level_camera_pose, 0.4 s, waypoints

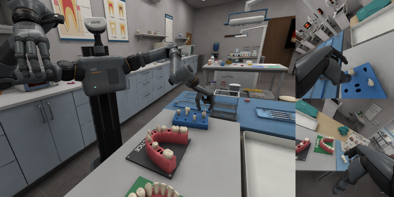R -301 45 414, 0 100 0, 49 0 -87, 96, tips 17 -13 122, 29 106 123, 6 107 125, -18 107 121. L 295 316 701, 3 100 -2, -99 3 14, 20, tips 16 -21 124, 26 -71 125, 6 -44 75, -13 -41 67. Base. Camera 410, -2 33 94, 100 5 0
R425511353500600500549500413096t500500500i500500500m500500500r500500500 L574579425503600498401503514020t500500500i500500500m500500500r500500500 B500500500

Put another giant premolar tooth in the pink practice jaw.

L574587425503600498401503514020r500500499
